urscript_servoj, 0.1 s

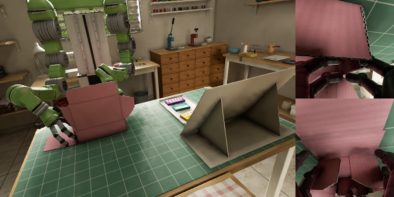R joints 9 -1 29 82 162 142 -48, 489 -121 29, 3 57 -82, -100 6 0, 120, tips 21 -72 142, 18 64 145, -18 82 144, -18 -60 148. L joints -30 -33 41 102 121 90 106, 485 112 57, 70 19 -69, -25 97 1, 11, tips 19 15 129, 18 -12 128, -18 -10 130, -18 9 129. Torso joints 737. Base. Camera 1206 88 453, -89 19 -41, 25 96 -9
servoj([0.1638, -0.0148, 0.5070, 1.4276, 2.8263, 2.4740, -0.8449]) # right
rq_move(13) # right
set_thumb([0.021, -0.072, 0.142]) # right
set_index([0.018, 0.064, 0.145]) # right
set_middle([-0.018, 0.082, 0.144]) # right
set_ring([-0.018, -0.060, 0.148]) # right
servoj([-0.5234, -0.5775, 0.7119, 1.7825, 2.1194, 1.5725, 1.8463]) # left
rq_move(234) # left
set_thumb([0.019, 0.015, 0.129]) # left
set_index([0.018, -0.012, 0.128]) # left
set_middle([-0.018, -0.010, 0.130]) # left
set_ring([-0.018, 0.009, 0.129]) # left
set_torso([0.737])
set_base([0.000, 0.000, 0.0000])

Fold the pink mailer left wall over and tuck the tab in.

servoj([0.1557, -0.0056, 0.5174, 1.4090, 2.8061, 2.5037, -0.8851]) # right
rq_move(0) # right
set_thumb([0.020, -0.077, 0.143]) # right
set_index([0.018, 0.071, 0.145]) # right
set_middle([-0.018, 0.087, 0.141]) # right
set_ring([-0.018, -0.068, 0.148]) # right
servoj([-0.5238, -0.5652, 0.6917, 1.7566, 2.1269, 1.5618, 1.8699]) # left
rq_move(255) # left
set_thumb([0.019, 0.005, 0.125]) # left
set_index([0.018, -0.002, 0.123]) # left
set_middle([-0.018, 0.005, 0.121]) # left
set_ring([-0.018, -0.005, 0.122]) # left
set_torso([0.736])
